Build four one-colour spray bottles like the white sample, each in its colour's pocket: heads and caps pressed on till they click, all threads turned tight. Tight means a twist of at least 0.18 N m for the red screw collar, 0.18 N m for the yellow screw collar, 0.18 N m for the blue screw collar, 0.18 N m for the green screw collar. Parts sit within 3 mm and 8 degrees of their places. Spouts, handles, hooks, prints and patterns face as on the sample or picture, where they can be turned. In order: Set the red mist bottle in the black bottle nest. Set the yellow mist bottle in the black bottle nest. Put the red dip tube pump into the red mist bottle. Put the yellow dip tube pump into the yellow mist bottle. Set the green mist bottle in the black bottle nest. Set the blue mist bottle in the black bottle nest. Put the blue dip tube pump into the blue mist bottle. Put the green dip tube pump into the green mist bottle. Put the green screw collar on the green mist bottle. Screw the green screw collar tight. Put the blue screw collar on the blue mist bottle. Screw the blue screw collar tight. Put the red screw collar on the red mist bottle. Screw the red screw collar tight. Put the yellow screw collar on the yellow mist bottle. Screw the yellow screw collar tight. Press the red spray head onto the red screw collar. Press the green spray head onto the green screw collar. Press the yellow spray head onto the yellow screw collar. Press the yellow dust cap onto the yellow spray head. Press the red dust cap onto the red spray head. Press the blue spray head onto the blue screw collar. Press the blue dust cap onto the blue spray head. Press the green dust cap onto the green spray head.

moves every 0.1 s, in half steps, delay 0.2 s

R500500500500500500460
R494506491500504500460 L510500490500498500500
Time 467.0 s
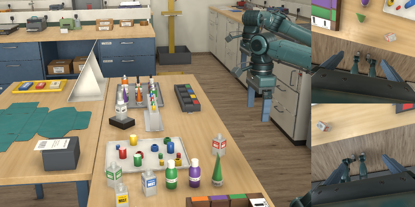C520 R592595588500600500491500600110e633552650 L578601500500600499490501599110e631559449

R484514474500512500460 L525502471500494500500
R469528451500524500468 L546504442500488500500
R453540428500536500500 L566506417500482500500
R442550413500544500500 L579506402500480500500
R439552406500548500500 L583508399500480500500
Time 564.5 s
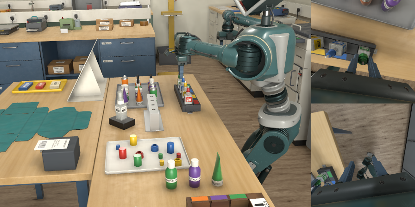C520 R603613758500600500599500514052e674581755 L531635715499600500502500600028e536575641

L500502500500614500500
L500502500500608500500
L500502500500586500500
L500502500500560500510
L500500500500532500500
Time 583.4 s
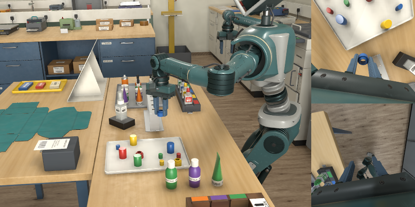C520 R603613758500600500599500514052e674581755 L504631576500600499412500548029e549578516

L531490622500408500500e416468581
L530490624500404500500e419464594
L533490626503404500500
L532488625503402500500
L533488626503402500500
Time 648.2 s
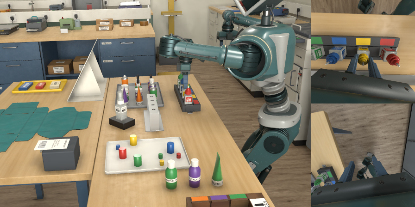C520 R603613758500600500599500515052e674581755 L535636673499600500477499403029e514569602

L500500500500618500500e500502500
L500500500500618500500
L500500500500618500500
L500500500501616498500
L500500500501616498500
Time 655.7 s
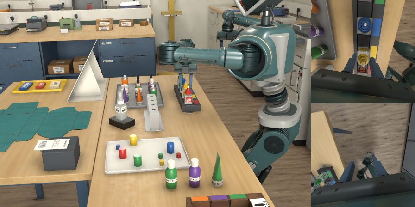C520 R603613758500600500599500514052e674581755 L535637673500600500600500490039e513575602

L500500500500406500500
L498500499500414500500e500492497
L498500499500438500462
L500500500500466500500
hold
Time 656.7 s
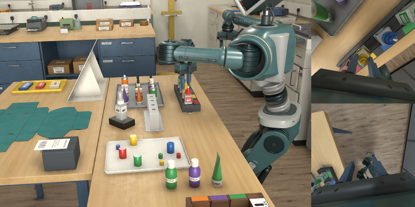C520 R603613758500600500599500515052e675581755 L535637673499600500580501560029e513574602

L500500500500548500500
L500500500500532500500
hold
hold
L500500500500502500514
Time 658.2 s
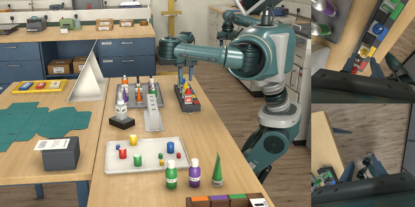C520 R603613758500600500599500515052e675581755 L534626670499600500594501533043e513570600

L469516373500468500500e499502370
L471520372498468499500
L471518372498468499500
L469518370498468499500
L469520370500468500500
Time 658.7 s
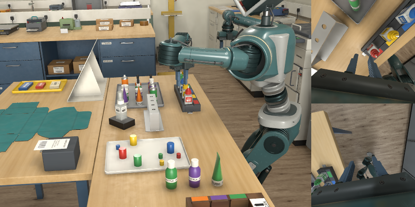C520 R603613758500600500599500515052e674581755 L527625638500600500581500558030e514569564

L469520370499468502500
L471518372497468500500
L472516373498468499500
L478516372498468499500
L483516371498468499500
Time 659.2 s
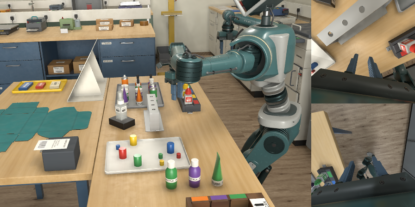C520 R603613758500600500599500515052e674581755 L520629607500600500564500577030e527574536

L487518369499468502500
L492516369499468502500
L497516368497468500500e623518447
L500516368498468499500e616520460
L502518369500468500500e609520474
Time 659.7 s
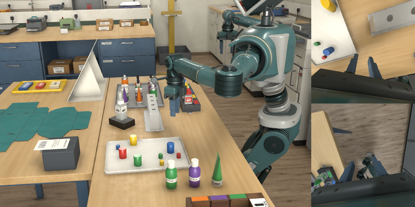C520 R603613758500600500599500514052e674581755 L518634569500600500536500593030e563580510

L504518369498468499500
L503516370498470499500
L502520379500472500500
L501530415499480502500e543504498
L501538454497488500500e520508499
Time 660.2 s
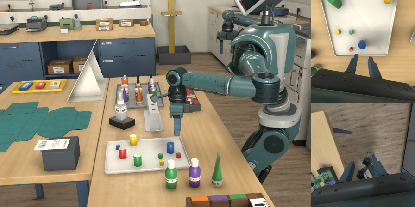C520 R603613758500600500599500514052e675581755 L519639536501600501509499600030e588583506

L500526483
hold
L500502500
hold
hold
hold
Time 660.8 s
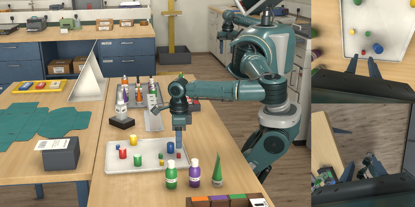C520 R603613758500600500599500515052e674581755 L519644530500600500504500600030e590584506

hold
L499514502
L499530502
L500544500
L502548501
L502540501
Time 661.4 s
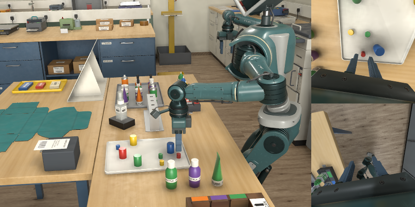C520 R603613758500600500599500515052e674581755 L519648530500600500504500600030e589583506

L500528500e494506501
L500514500
hold
L500500500
hold
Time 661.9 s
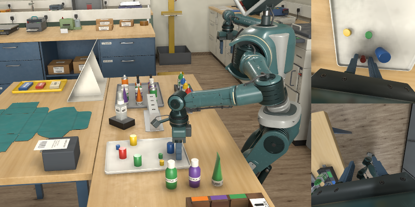C520 R603613758500600500599500514052e674581755 L519656530500600500504500600030e588584506

L500500500500500500470
hold
hold
hold
hold
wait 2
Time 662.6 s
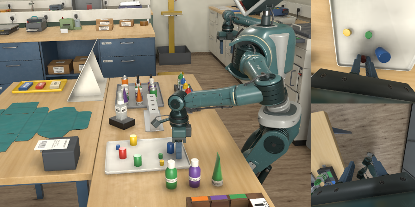C520 R603613758500600500599500514052e674581755 L519656530500600500504500600015e588584506

hold
L500496500
L500478500
L499454504500498500500
L500430524500488500500e503500500
L500420549500476500500e490506500
L498432579500458500500
L497454605501444498500
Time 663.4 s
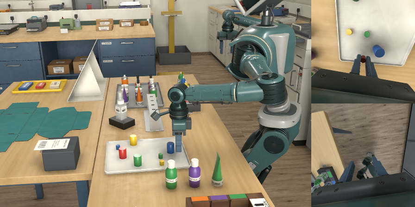C520 R603613757500600500599500514052e674581755 L519647532500600500500500600015e589583506

L497470623501438498500
L497476625502436501500
L499476624502434501500
L499476624503434500500
L503476624501434498500
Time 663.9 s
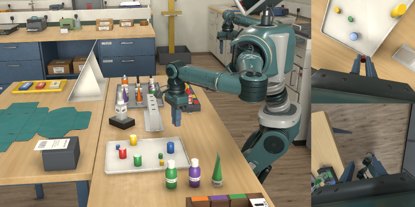C520 R603613758500600500599500515052e674581755 L518635559500600500455500589015e573582508

L507474625500432500500
L511474623502432501500
L517474622503432500500e398472580
L525476620503434500500e405462590
L531474620500434500500e410460603
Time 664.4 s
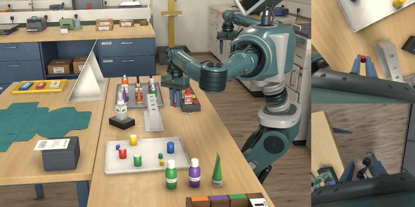C520 R603613758500600500599500514052e674581755 L519628591500600499412500548015e543577521

L536474619500432500500
L541474619503434500500
L542476618503434500500
L543476616500434500500
L541476615500436500500e472460630
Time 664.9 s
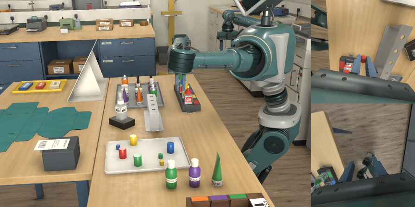C520 R603613758500600500599500515052e674581755 L526621622500600499400500491015e520568548

L538482605500440500500
L529502574502456501500
L516524540503476500500
L505524513501490498500
hold
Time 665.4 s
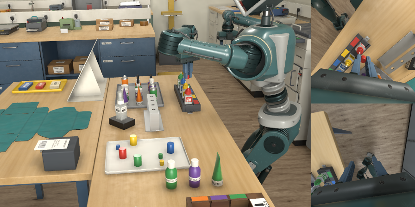C520 R603613758500600500599500515052e674581755 L536618651499600499420499441015e513560580

hold
L500500500
hold
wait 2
L500512500
L500524500
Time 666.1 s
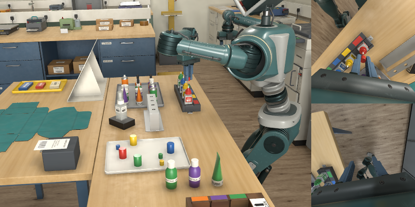C520 R603613758500600500599500514052e674581755 L537620652500600499421500439015e513561581

L500532500
L499532502
L500526500
L500518500
L500510500
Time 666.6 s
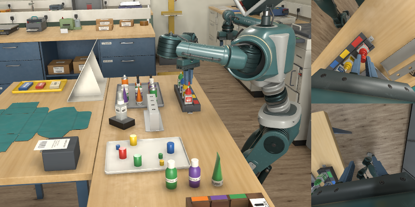C520 R603613758500600500599500514052e674581755 L536626652500600499421499439015e512564582

hold
L500506500
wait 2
L500512500
L500516500
L500520500
L500524500
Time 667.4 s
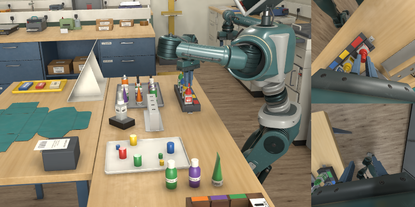C520 R603613757500600500599500515052e674581755 L537628652500600499421499439015e512565582

hold
L500516500
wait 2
L500508500
L500504500500500500514
L500502500
hold
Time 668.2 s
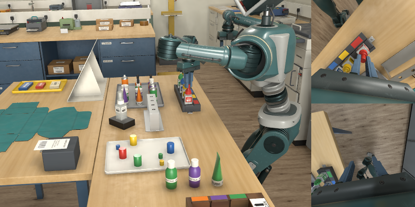C520 R603613757500600500599500514052e674581755 L537629652500600499421499438015e512566582

hold
L500494500
L500476500
L496458495500502500500
L489452468500508500500
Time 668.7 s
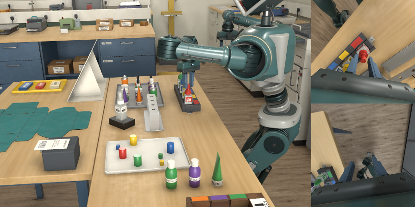C520 R603613758500600500599500514052e674581755 L537629652499600499421499438029e512566582

L480460435500514500500e510484424
L472482404500520500500e517496389
L466508388500524500500
L465520383500526500500
L465522383500526500500
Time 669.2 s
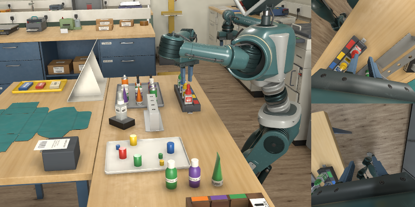C520 R603613758500600500599500515052e674581755 L533620640499600500416500446029e514562567

L465522383497526500500
L465522383497526500500
L464520381500526500500
L465520383500524500500
L464520381497524500500
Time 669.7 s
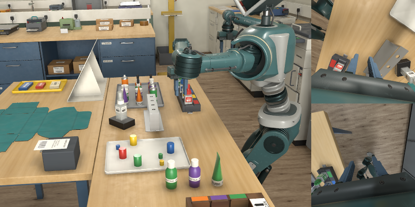C520 R603613758500600500599500514052e674581755 L524626605500600500405500470029e534574528

L464520381497526500500
L464520381500528500500
L465520383500526500500e590522458
L465520383499526502500e578522469
L464520384499526502500e564518479
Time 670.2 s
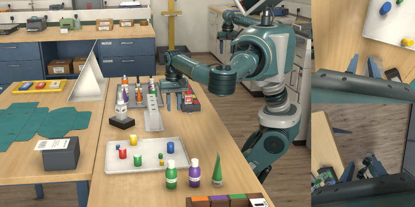C520 R603613758500600500599500514052e674581755 L515631574500600501400500492029e560580511

L464520381497528500500e552514485
L465522383498526499500
L464522384500526500500
L467524394499524502500
L479532426499518502500
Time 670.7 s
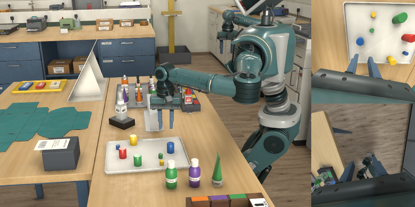C520 R603613758500600500599500514052e675581755 L506637543501600501401501515029e573583508

L488538462
L494526488499504502500
hold
hold
hold
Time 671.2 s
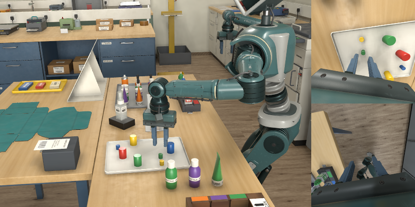C520 R603613758500600500599500514052e675581755 L502644529500600501403500525029e574583507

hold
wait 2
L500514500
L499530502e493508503
L500544500
L499550502
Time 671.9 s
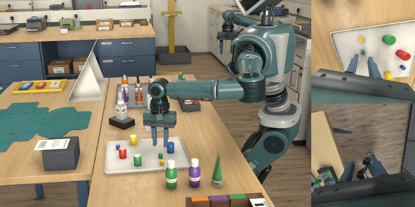C520 R603613758500600500599500515052e674581755 L502645530500600500403500526029e574583507

L500544500
L500528500
L500514500
hold
hold
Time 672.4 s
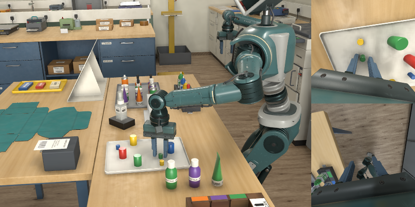C520 R603613758500600500599500515052e675581755 L502656530500600500403500526029e572583508

hold
L500500500501500498471
hold
L500500500500500500500
hold
hold
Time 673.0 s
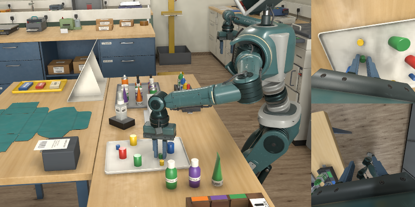C520 R603613758500600500599500514052e675581755 L502656530501600501403500526016e571583508

hold
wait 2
L500486500
L500464503
L503440517
L507422542e503504500
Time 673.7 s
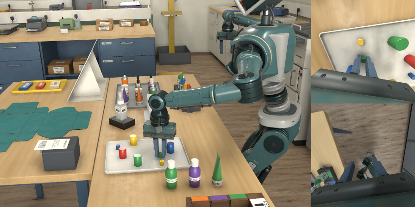C520 R603613758500600500599500514052e675581755 L502654530500600500403500526015e572583508

L513426572500502500500e488506504
L518450603500504500500
L521472623
L522480628501504498500
L522482628501504498500
